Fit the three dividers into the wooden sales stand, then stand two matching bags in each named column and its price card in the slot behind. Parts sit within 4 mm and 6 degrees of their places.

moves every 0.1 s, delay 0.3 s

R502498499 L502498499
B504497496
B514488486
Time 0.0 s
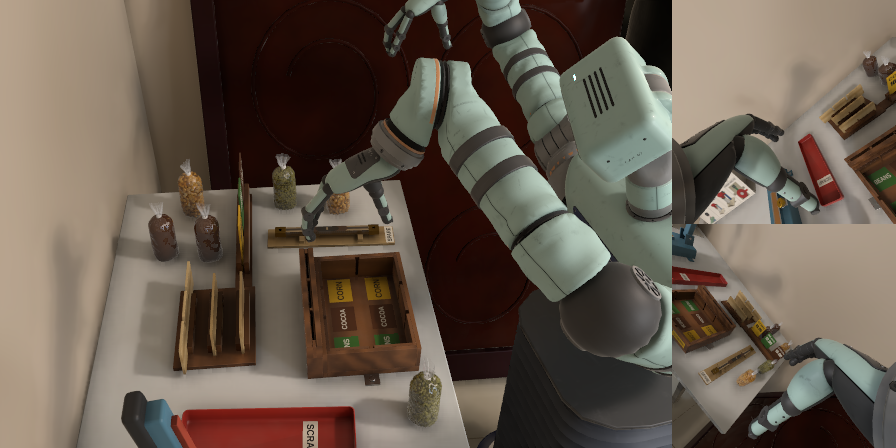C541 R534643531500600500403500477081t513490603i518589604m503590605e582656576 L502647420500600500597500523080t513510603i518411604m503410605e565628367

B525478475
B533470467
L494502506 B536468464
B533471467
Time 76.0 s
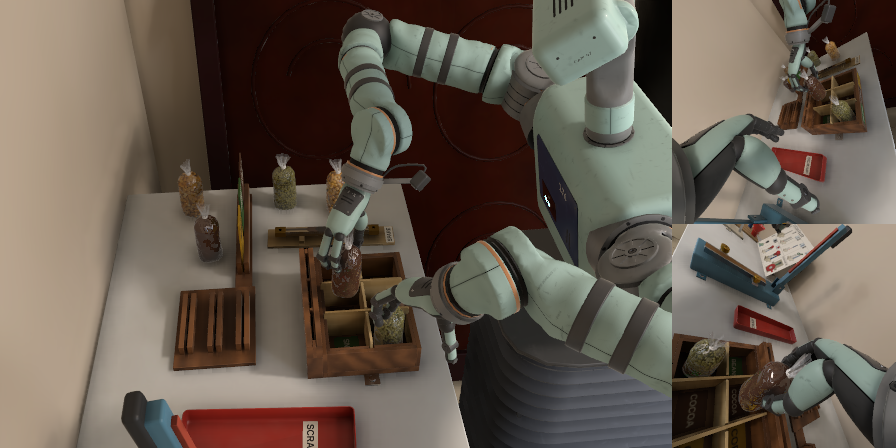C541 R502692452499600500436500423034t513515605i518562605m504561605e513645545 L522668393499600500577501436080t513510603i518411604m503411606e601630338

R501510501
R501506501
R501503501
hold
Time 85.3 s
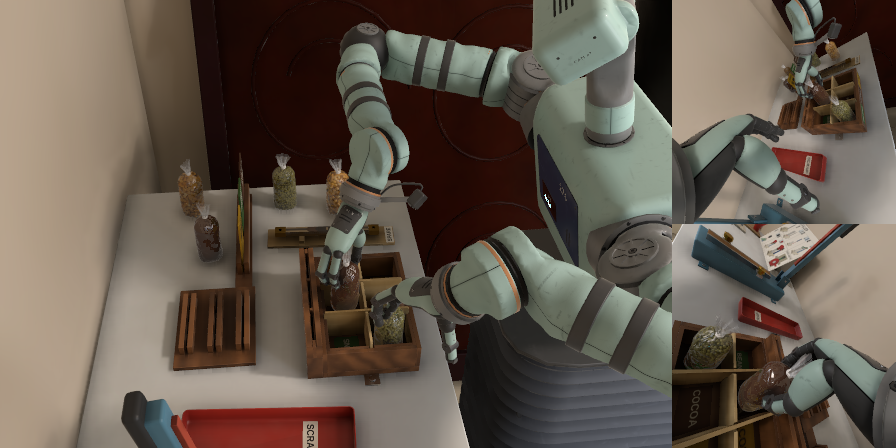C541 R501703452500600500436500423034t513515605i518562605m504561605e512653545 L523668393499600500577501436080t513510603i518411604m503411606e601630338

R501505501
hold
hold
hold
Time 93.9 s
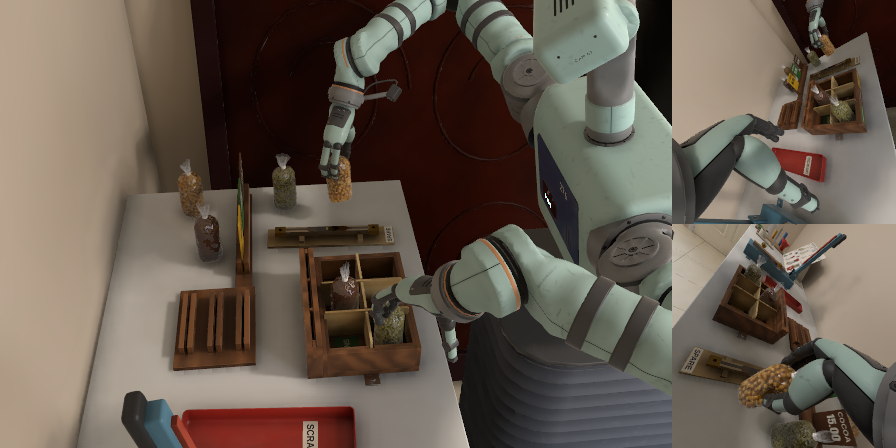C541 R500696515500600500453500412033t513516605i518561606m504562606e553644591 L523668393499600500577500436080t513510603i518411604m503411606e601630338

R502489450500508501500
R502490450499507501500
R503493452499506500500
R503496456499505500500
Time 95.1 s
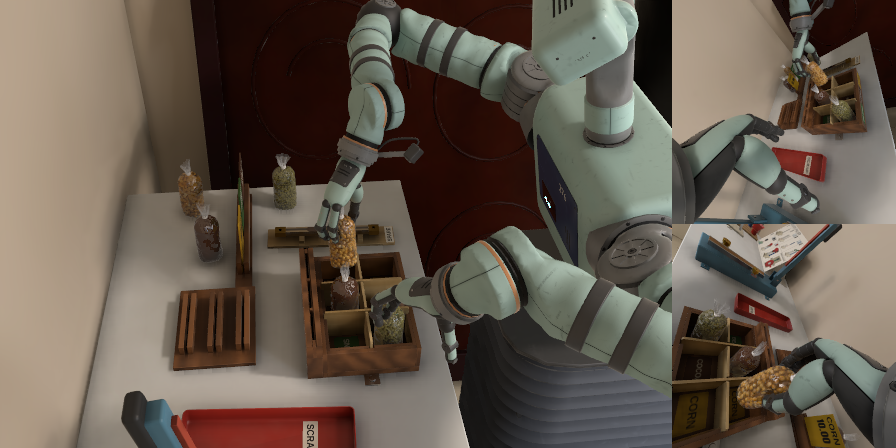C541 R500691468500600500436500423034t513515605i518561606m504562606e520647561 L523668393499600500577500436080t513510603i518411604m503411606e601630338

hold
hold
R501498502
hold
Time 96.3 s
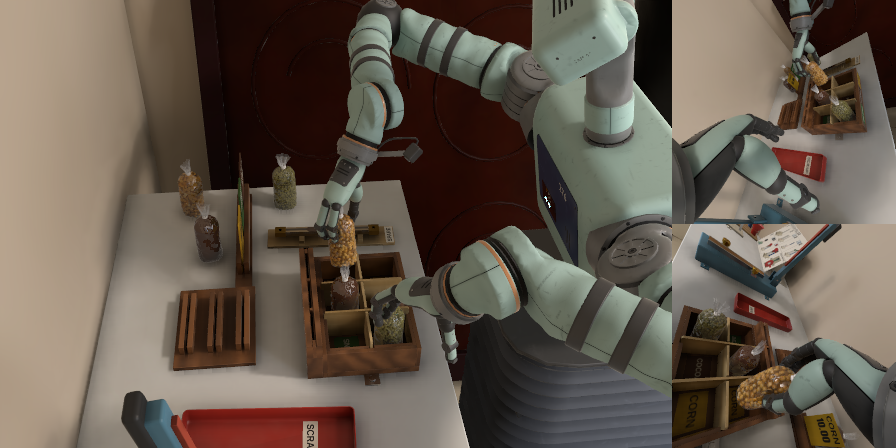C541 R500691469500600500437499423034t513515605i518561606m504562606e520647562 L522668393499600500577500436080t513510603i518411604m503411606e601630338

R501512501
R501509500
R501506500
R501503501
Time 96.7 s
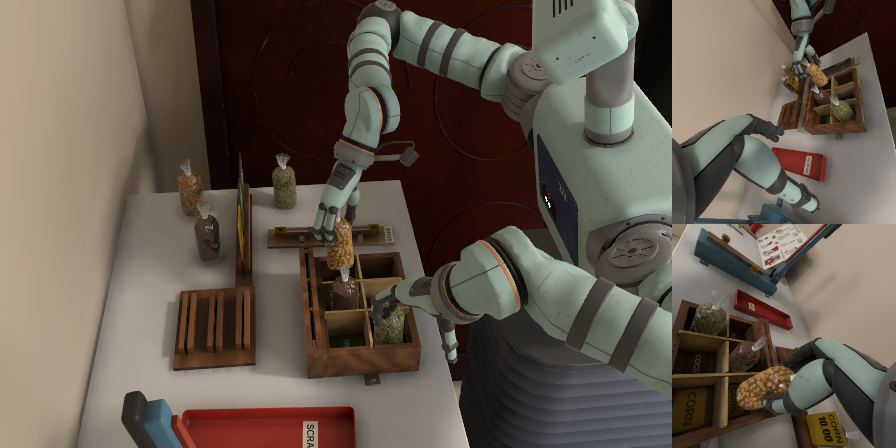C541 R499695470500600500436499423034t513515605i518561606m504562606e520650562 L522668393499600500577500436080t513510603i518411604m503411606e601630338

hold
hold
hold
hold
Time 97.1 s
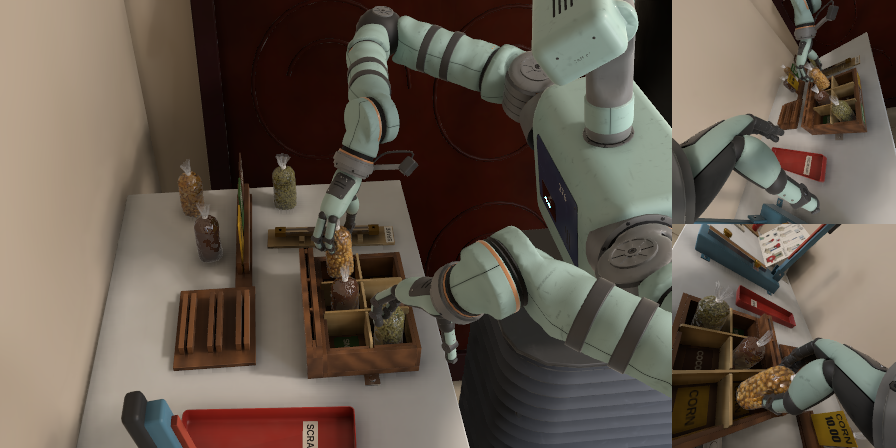C541 R499698469500600500436499423034t513515605i518561606m504562606e520651562 L522668393499600500577500436080t513510603i518411604m503411606e601630338

hold
hold
R501509501
R501520501
R501522501
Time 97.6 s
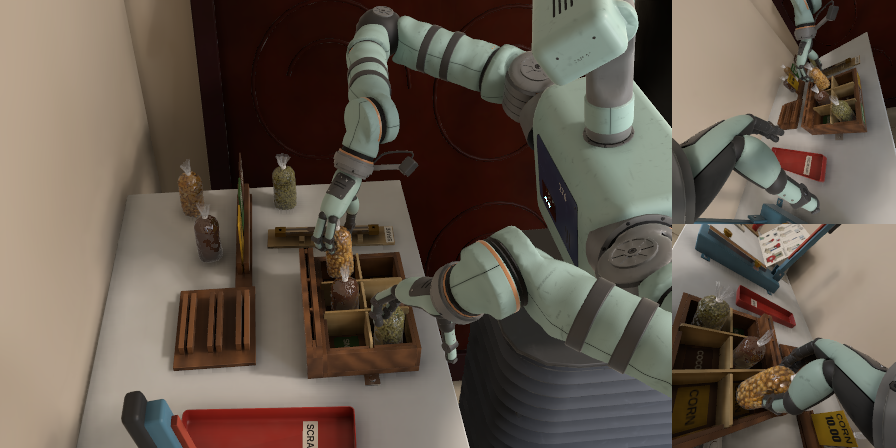C541 R499698470500600500436499423034t513515605i518561606m504562606e520651562 L522668393499600500577500436080t513510603i518411604m503411606e601630338

R501518501
R501511501
R501505501
hold
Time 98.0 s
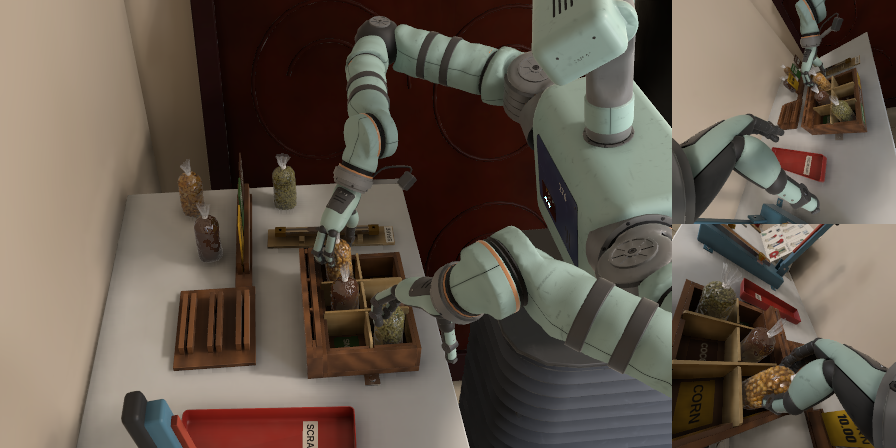C541 R499707470500600500437499423034t513515605i518561606m504562606e519657562 L522668393500600500577500436080t513510603i518411604m503411606e601630338

R501499500
hold
hold
hold
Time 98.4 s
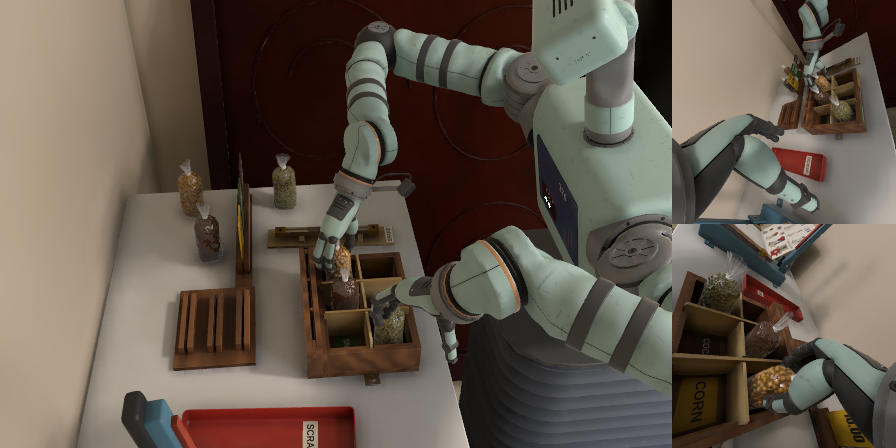C541 R499709470500600500437499423034t513515605i518561606m504562606e519659562 L523668393499600500577501436080t513510603i518411604m503411606e601630338

hold
Ri500499500
Rt500498500i500503500m500503500
Rt500492500i500510500m500509500
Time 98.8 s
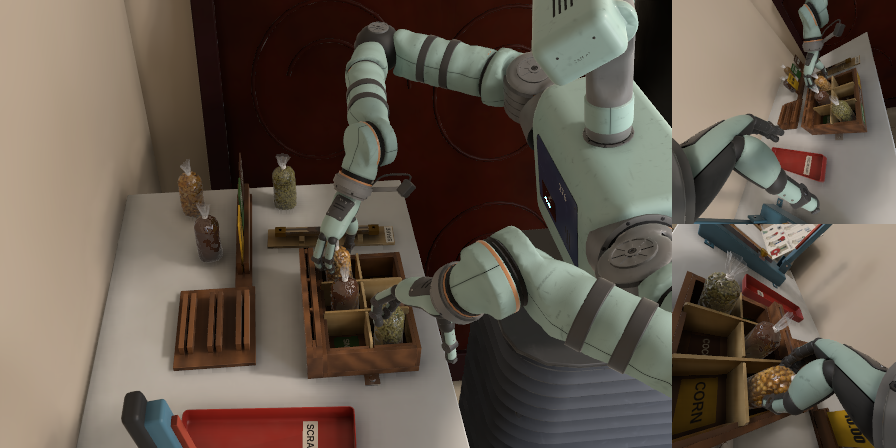C541 R499709470500600500436499423034t513515605i518561606m504562606e519659562 L522668393499600500577500436080t513510603i518411604m503411606e601630338

Rt500489500i500512500m500512500
Rt500491499i500510499
hold
Ri500502500
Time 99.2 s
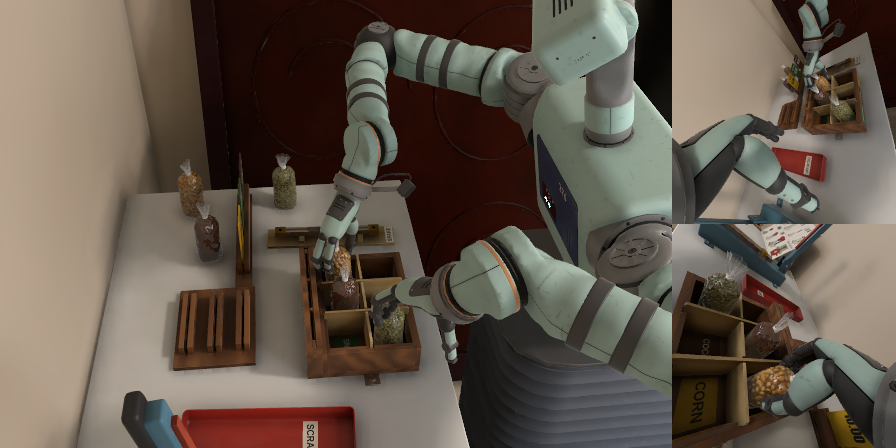C541 R499709470500600500436499423048t513509605i518570606m504570606e519659562 L522668393499600500577500436080t513510603i518411604m503411606e601630338

hold
hold
hold
hold
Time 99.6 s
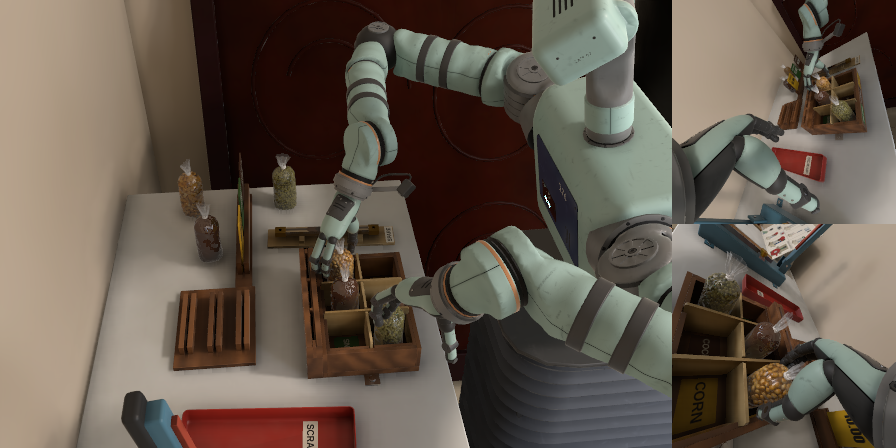C541 R499709470500600500436499423058t513504604i518575605m504575606e519659562 L522668393499600500577500436080t513510603i518411604m503411606e601630338

hold
hold
hold
hold
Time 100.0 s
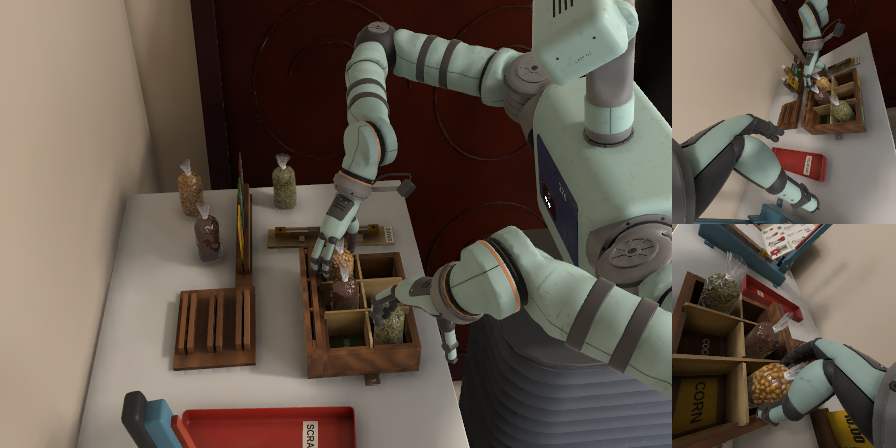C541 R499709470500600500436499423058t513504604i518575606m504575606e519659562 L522668393499600500577500436080t513510603i518411604m503411606e601630338

R501485501
R501471501
R502465501
R501465502
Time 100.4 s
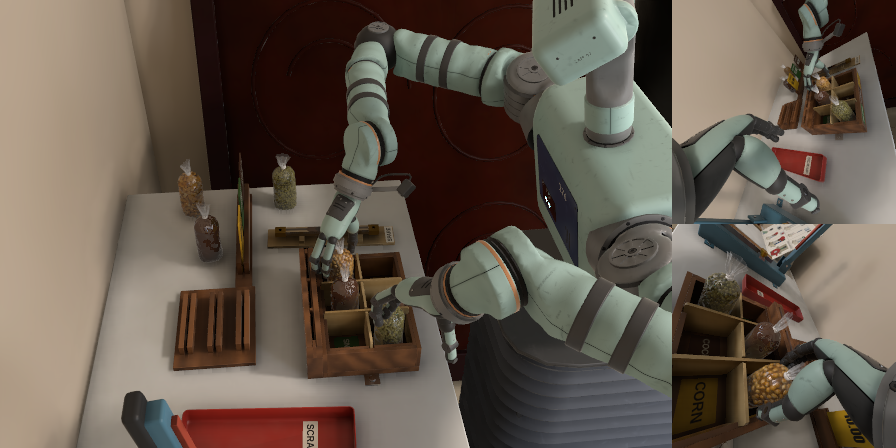C541 R499707470500600500436499423058t513504604i518575606m504575606e519657562 L522668393500600500577500436080t513510603i518411604m503411606e601630338

R496476513
R490489526
R485496539500501500500
R481497548
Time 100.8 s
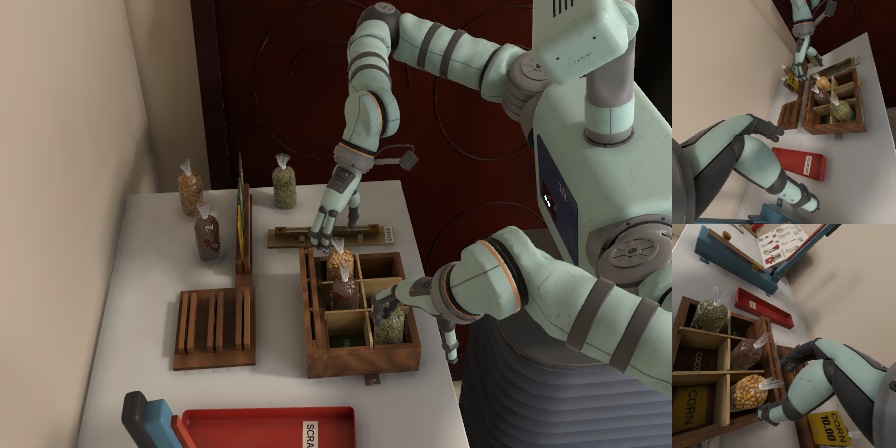C541 R498694472499600500436499423059t513504604i518575606m504575606e521649564 L523668392499600500577501436080t513510603i518411604m503411606e601630338

R481497551
R481497551
R480497551
R480498551e524496518
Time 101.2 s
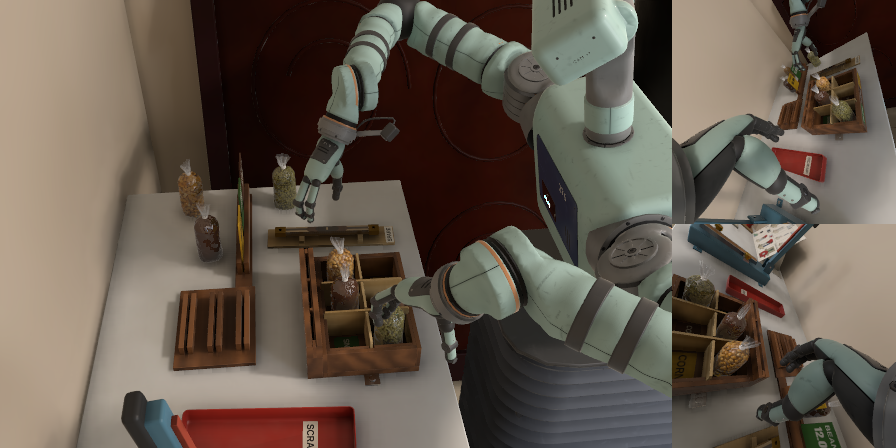C541 R490692491500600499436499423059t513504604i518575606m504575606e533648578 L522668393499600500577501436080t513510603i518411604m503411606e601630338

R480498550e521495514
R480499550
R482501548
R484504542
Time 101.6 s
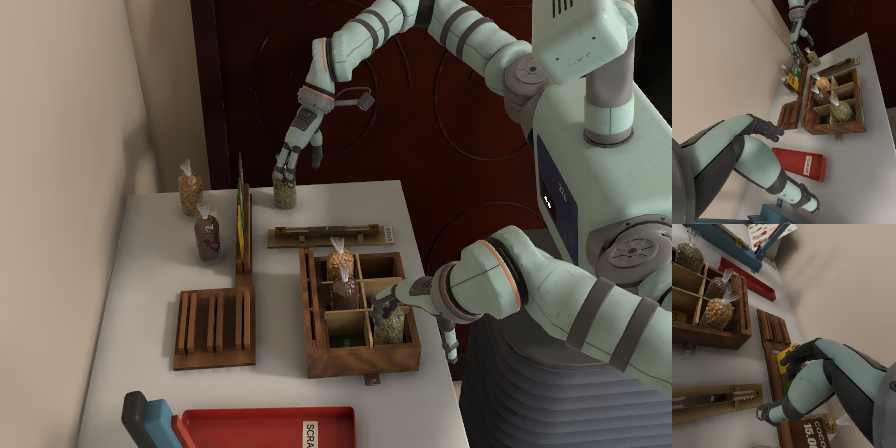C541 R481692514500600499436499423059t513504604i518575606m504575606e545646587 L522668393500600500577500436080t513510603i518411604m503411606e601631338

R489507528501501500500
R495508514
R499505505
hold
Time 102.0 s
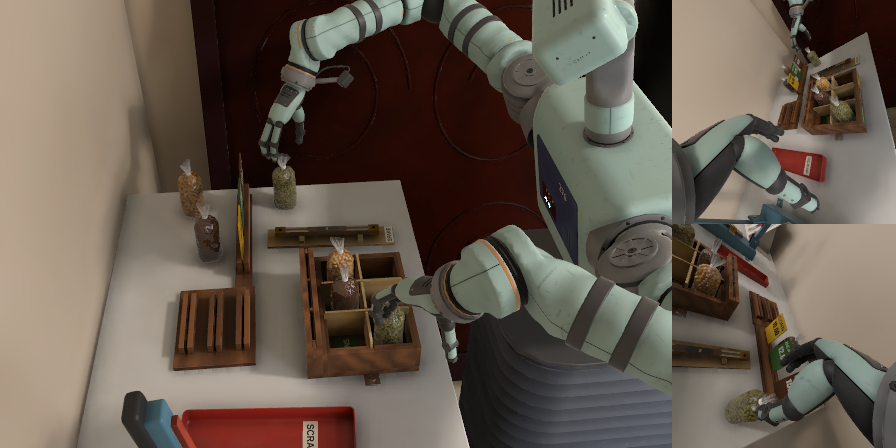C541 R474694532500600499435499424059t513504604i518575606m504575606e549647590 L523668393499600500577500436080t513510603i518411604m503411606e601630338

hold
hold
hold
hold
hold
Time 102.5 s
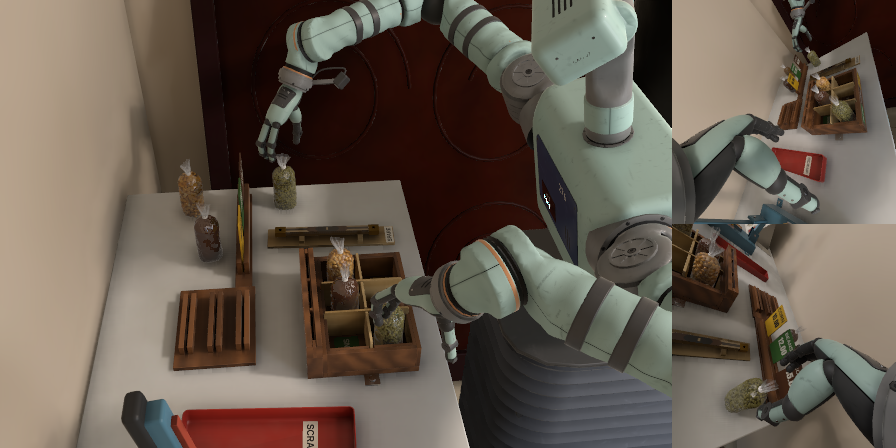C541 R473696533500600500435500424059t513504604i518575606m504575606e549647590 L522668393499600500577500436080t513510603i518411604m503411606e601630338

R501498499
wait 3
R500508499500499500500
R499518499
R499526500
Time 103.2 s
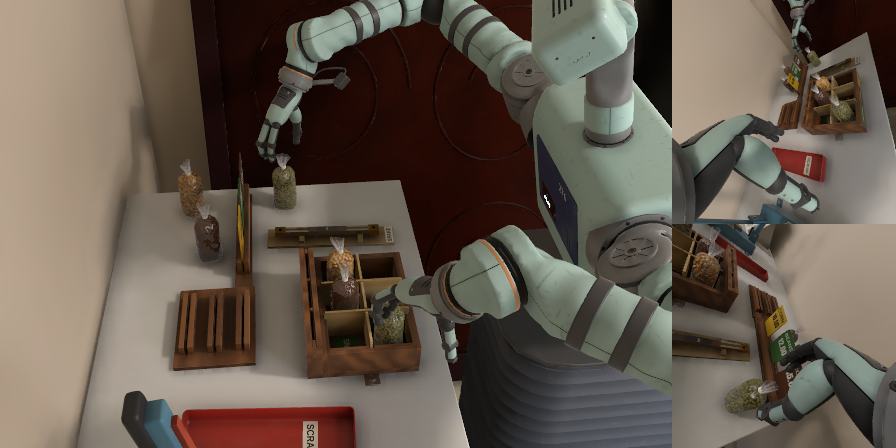C541 R473696533500600500435500424059t513504604i518575606m504575606e549647590 L522668393499600500577500436080t513510603i518411604m503411606e601630338

R500528500
R501525500
R501519500
R501511500
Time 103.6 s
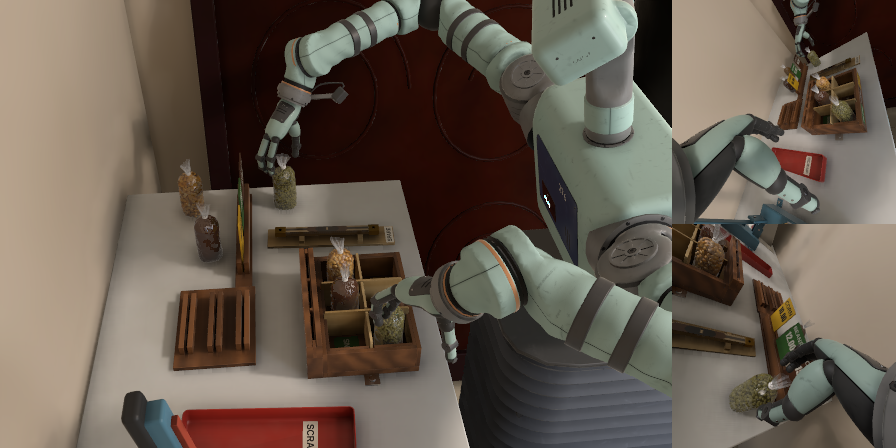C541 R473707532500600500436500423059t513504604i518575606m504575606e547652590 L522668393500600500577500436080t513510603i518411604m503411606e601630338

R501505500
hold
hold
hold
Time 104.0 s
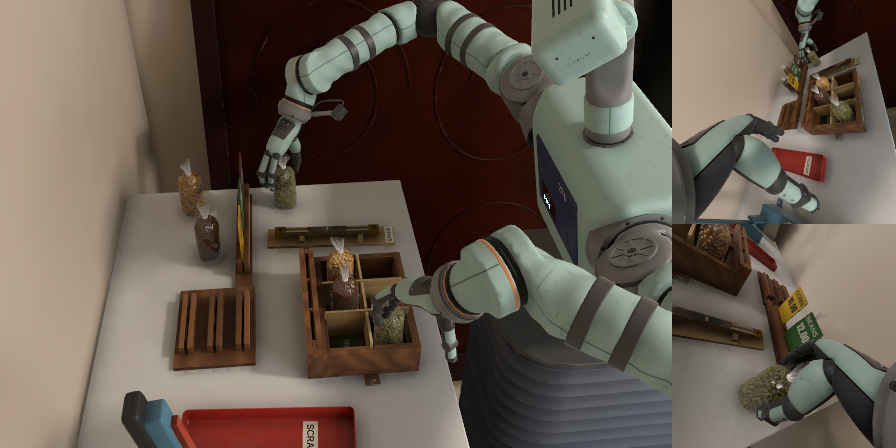C541 R473713532500600500436500423059t513504604i518575606m504575606e547654590 L522668393499600500577500436080t513510603i518411604m503411606e601630338

Rt500507501i500496500m500494500
Rt500512501i500490500m500489500
Rt500506500i500489500
Rt500502500i500496500
Rt500503500i500496500
hold
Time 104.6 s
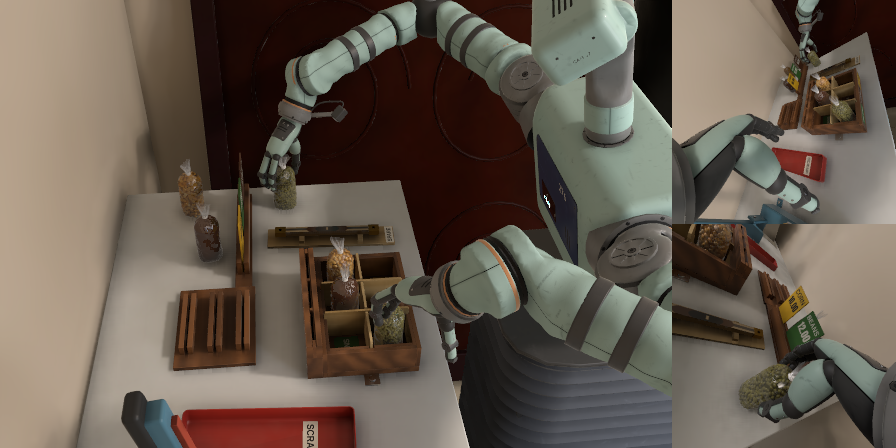C541 R473713532500600500436500423044t513511605i518568606m504567606e547654590 L522668393499600500577500436080t513510603i518411604m503411606e601630338

hold
Rt500502499i500497499m500498499
Rt501506499i500494499m500496499
Rt501507499m500496499
Ri500495499
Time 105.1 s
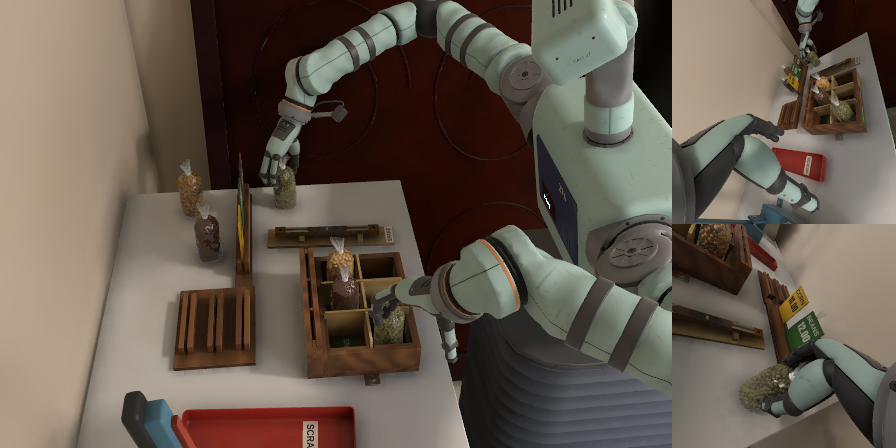C541 R473713532500600500436500423039t512513605i518564606m504564605e547654590 L522668393499600500577500436080t513510603i518411604m503411606e601630338

Rt500506499i500495499m500497499
Rt500504500i500497500m500497500
Rt500502500
R501492500i500499500
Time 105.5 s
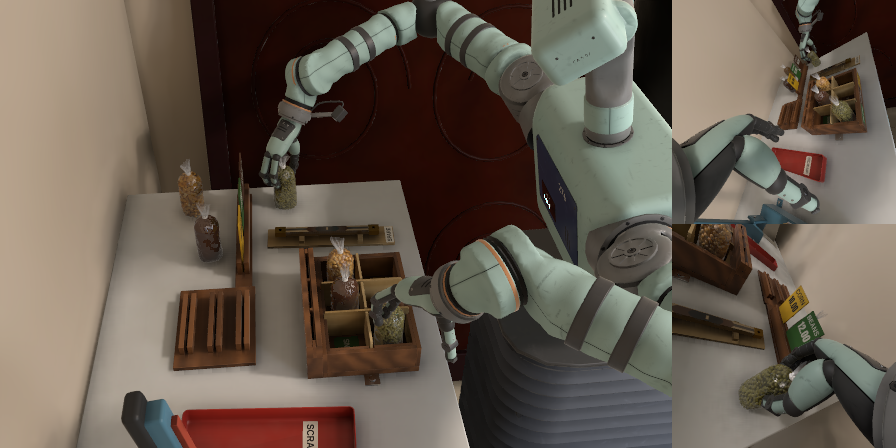C541 R473713532500600500436500423033t513515604i518560605m504561605e547655590 L522668393499600500577500436080t513510603i518411604m503411606e601630338

R501481500
R502469496t500502500
R504458491
R507454484t500502500e498483497
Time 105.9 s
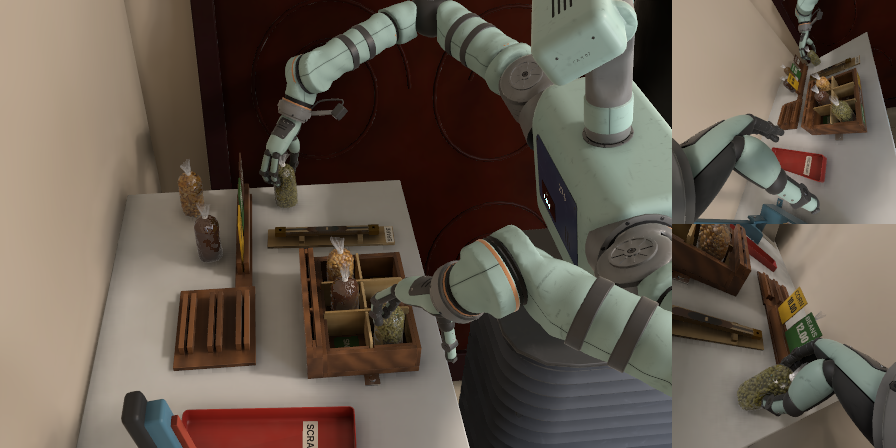C541 R473710533500600500436500423033t513515604i518561605m504560605e547653590 L522668393500600500577500436080t513510603i518411604m503411606e601630338

R510457475t500502500e494485495
R512463467e489490492
R513469461e484492489
R514474457e481492486
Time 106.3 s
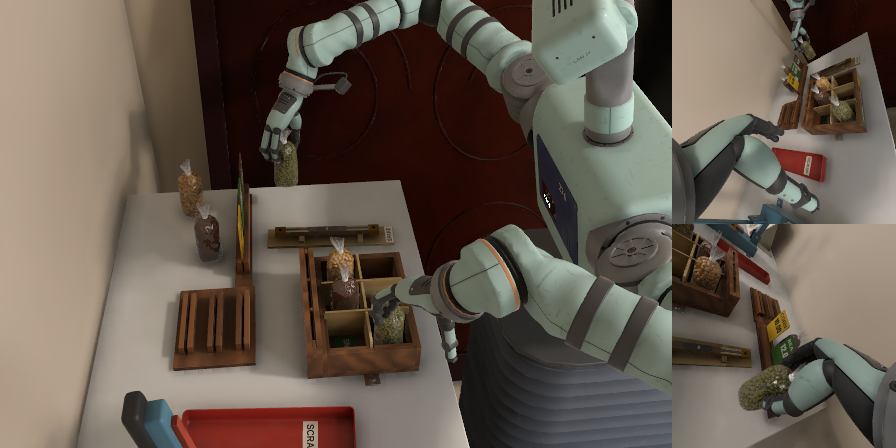C541 R475692525500600500436500423034t513514605i518560605m504560605e547646588 L522668393499600500577500436080t513510603i518411604m503411606e601630338

R515478455500499500500
R516482454t500502500
R516484454
R517486453
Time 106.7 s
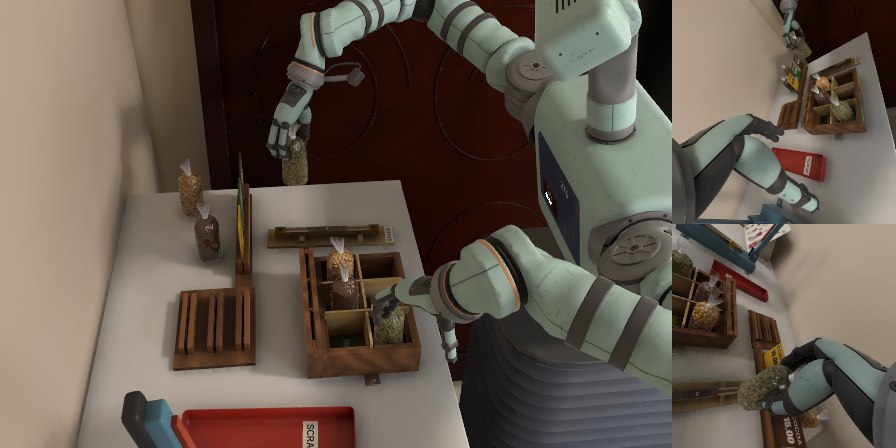C541 R481680507500600501436500423034t513513605i518560605m504560605e540643583 L522668393500600500577500436080t513510603i518411604m503411606e601630338

R517488453
R517490452
R516492452
R516493452
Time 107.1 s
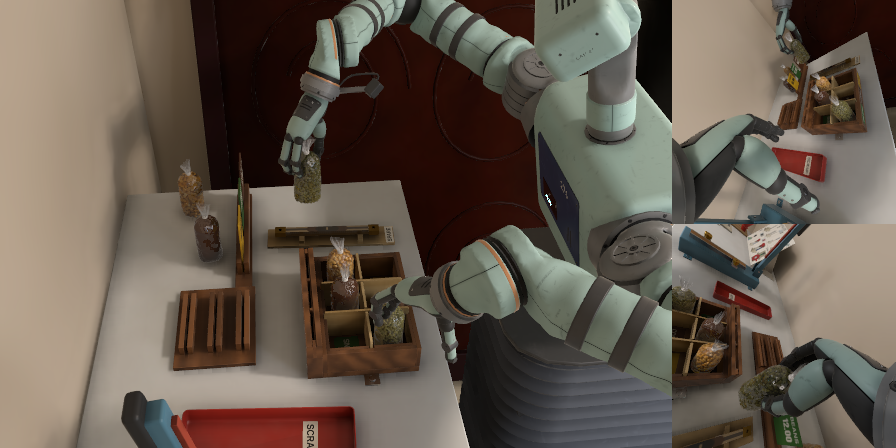C541 R488675486500600501436500423035t513513605i518560605m504560605e529639572 L522668393500600500577500436080t513510603i518411604m503411606e601630338

R517495452
R517499453
R517503454500500501500
R516509455e488495455
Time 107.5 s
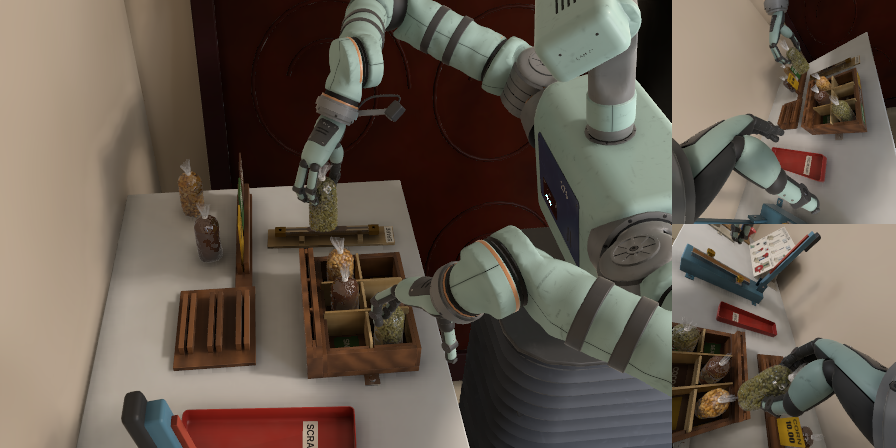C541 R494672464500600501436501423035t513513605i518560605m504560605e519635555 L522668393500600500577500436080t513510603i518411604m503411606e601630338

R515517457
R512525465
R509532477
R506531488
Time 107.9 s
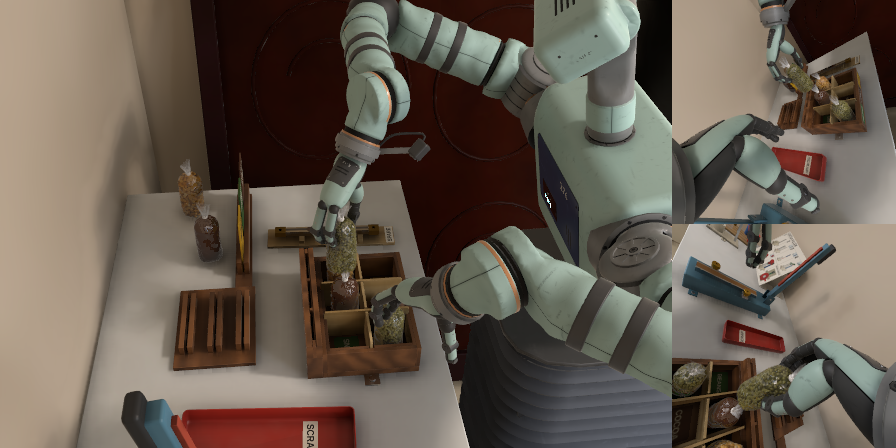C541 R501678443500600502436501423035t513513605i518560605m504560605e514633535 L523668393500600500577500436080t513510603i518411604m503411606e601630338

R503523496
R501513500
R501505501
hold
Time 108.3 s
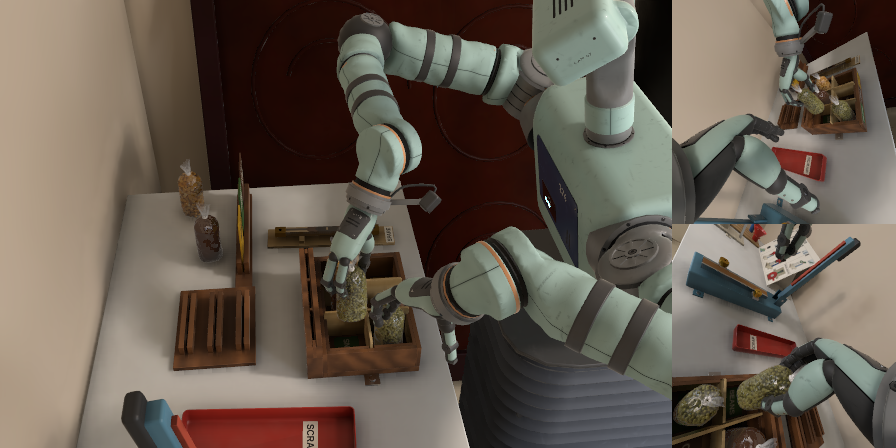C541 R503691436499600501436500423035t513513605i518560605m504560605e511640528 L522668393499600500577500436080t513510603i518411604m503411606e601630338

hold
hold
hold
hold
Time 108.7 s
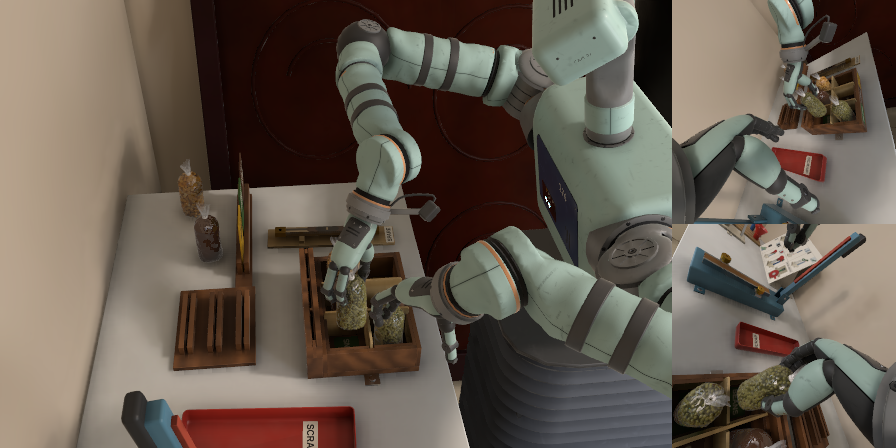C541 R503692436499600501436500423035t513513605i518560605m504560605e511642527 L523668393499600500577501436080t513510603i518411604m503411606e601630338

R501498502
R501498503
hold
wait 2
R499497501
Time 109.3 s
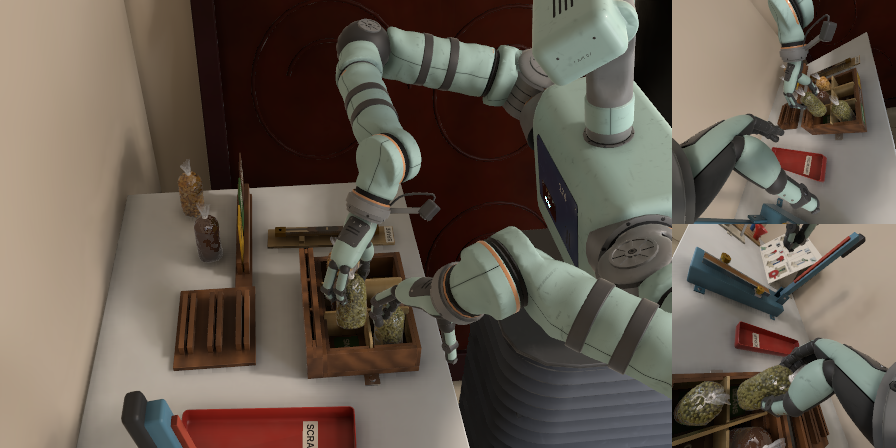C541 R503692436499600501436500423035t513513605i518560605m504560605e511642528 L522668393499600500577501436080t513510603i518411604m503411606e601630338

R497498501
R498504501
R500510501
R501511501
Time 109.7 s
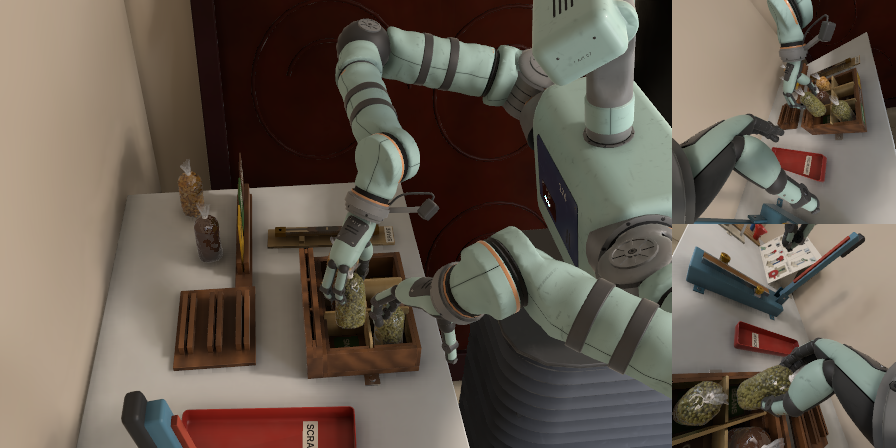C541 R502692436499600501436500423035t512513605i518560605m504560605e511642528 L522668393499600500577501436080t513510603i518411604m503411606e601630338

R501510501
R501506501
R501503501
hold
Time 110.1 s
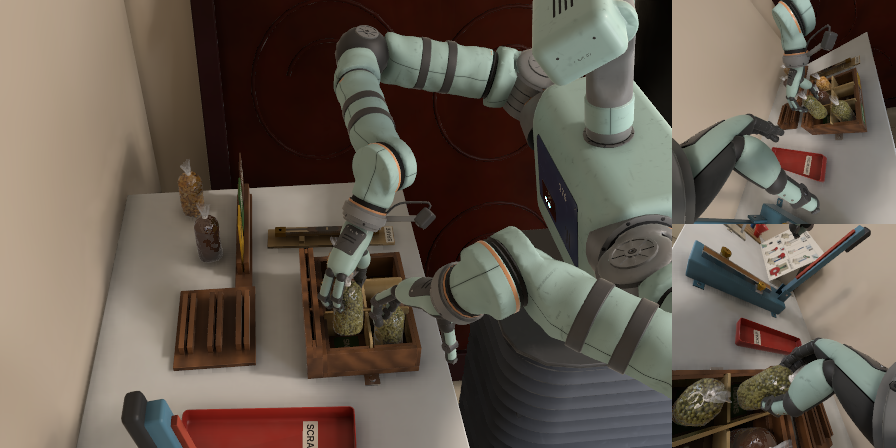C541 R502697436499600501436500423035t513513605i518560605m504560605e510645528 L522668393499600500577501436080t513510603i518411604m503411606e601630338

hold
hold
hold
hold
hold
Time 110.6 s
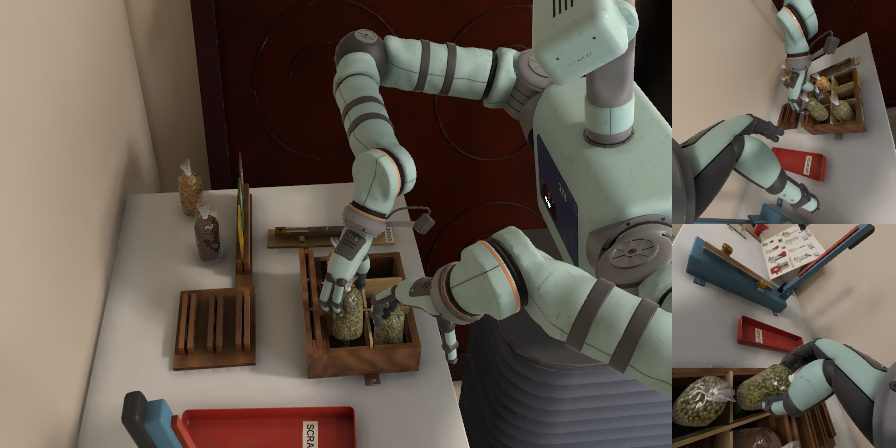C541 R502698436499600501436500423035t512513605i518560605m504560605e510646528 L522668393499600500577501436080t513510603i518411604m503411606e601630338

hold
R501509502
R502519503
R502521503
R501518502
R501512501
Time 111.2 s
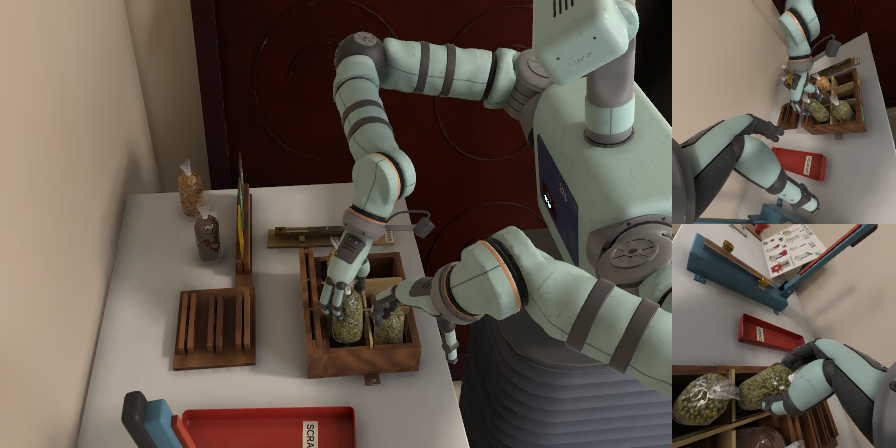C541 R502703436499600501436500423035t512513605i518560605m504560605e510649528 L523668393499600500577501436080t513510603i518411604m503411606e601630338

R501505501
hold
hold
hold
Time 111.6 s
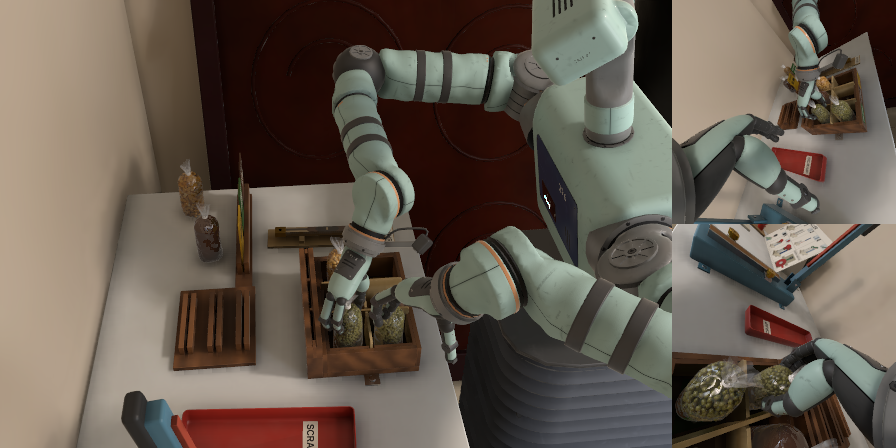C541 R502709437499600501436500423035t512513605i518560605m504560605e509653528 L522668393499600500577501436080t513510603i518411604m503411606e601630338

hold
Rm500499500
Rt500501500i500502500m500502500
Rt500496500i500508501m500508500
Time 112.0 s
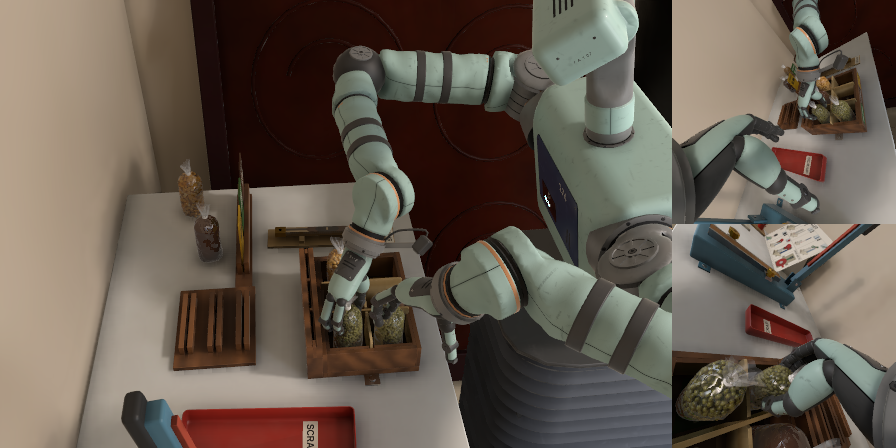C541 R502709437499600501436500423035t512513605i518560605m504560605e509653528 L522668393499600500577501436080t513510603i518411604m503411606e601630338

Rt500492500i500513500m500513500
Rt500492500i499511500m500512500
hold
hold
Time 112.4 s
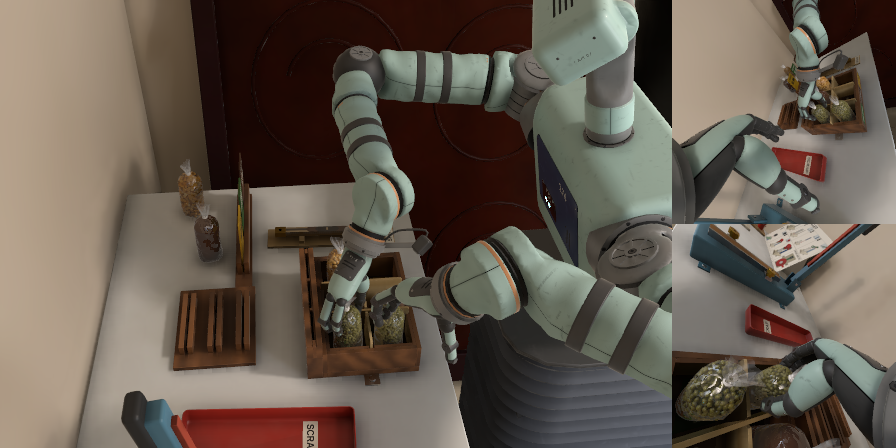C541 R502709437499600501436500423046t512510605i518568606m503568606e509653528 L522668393499600500577501436080t513510603i518411604m503411606e601630338

Ri500501500
hold
hold
R501486501
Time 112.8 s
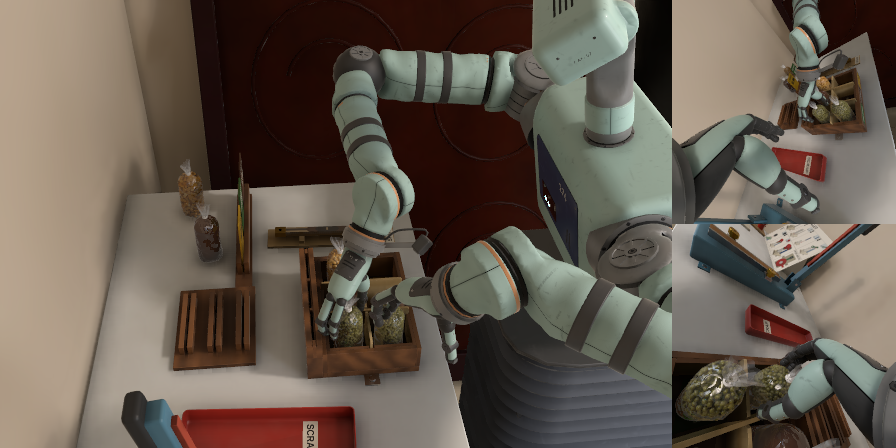C541 R502709437499600501436500423058t512504605i517574606m503575606e509653528 L522668393499600500577501436080t513510603i518411604m503411606e601630338

R501473501
R501463501
R500459502
R493464508
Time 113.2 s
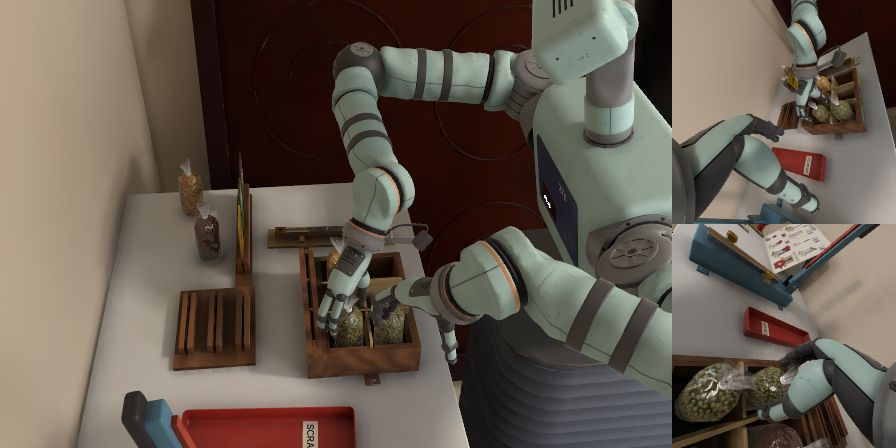C541 R502704437499600501436500423058t512504605i517575606m503575606e510650528 L522668393500600500577500436080t513510603i518411604m503411606e601630338

R485473516
R475483526
R467490533
R464494536
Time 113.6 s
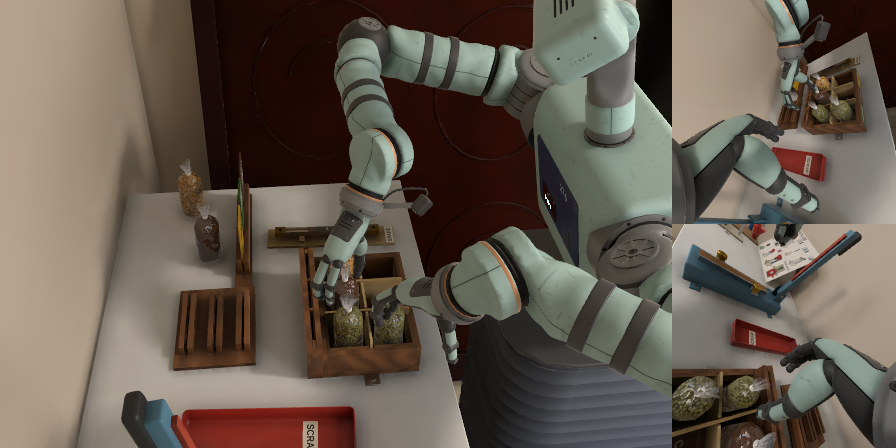C541 R499689440499600501436500423058t512504605i517575606m503575606e511641532 L523668392499600500577501436080t513510603i518411604m503411606e601630338

R464497536
R464500536500501500500
R463502536
R463502536
